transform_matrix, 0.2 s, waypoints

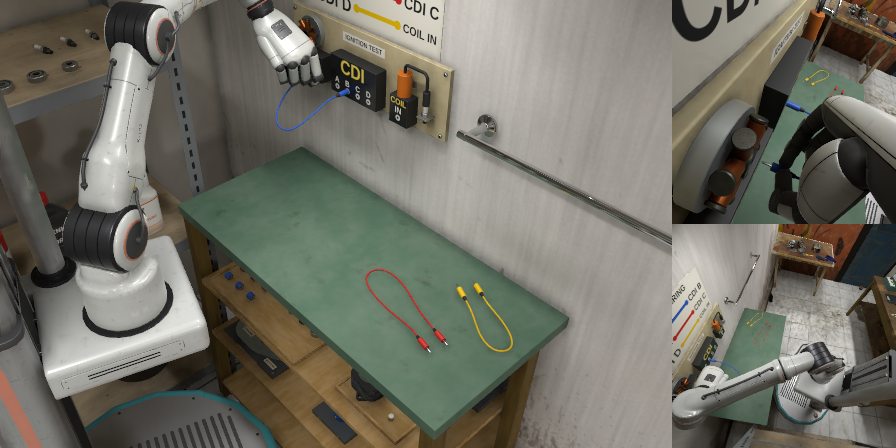R 602 401 282, 22 20 -95, 27 -95 -14, 0, tips 24 54 154, 26 78 157, 9 64 89, -15 61 80, -32 59 72. Base. Camera 67 -999 1049, 31 71 -63, 91 -41 -2
matrix: 0.936 0.270 0.225 0.602 0.226 -0.953 0.205 0.401 0.269 -0.141 -0.953 0.282; gripper: 0.000; thumb: 0.024 0.054 0.154; index: 0.026 0.078 0.157; middle: 0.009 0.064 0.089; ring: -0.015 0.061 0.080; little: -0.032 0.059 0.072
base: 0.000 0.000 0.000

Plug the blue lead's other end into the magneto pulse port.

matrix: 0.936 0.270 0.226 0.607 0.225 -0.952 0.206 0.403 0.271 -0.142 -0.952 0.282; thumb: 0.029 0.079 0.139; index: 0.031 0.053 0.140; ring: -0.015 0.061 0.079; little: -0.031 0.059 0.072
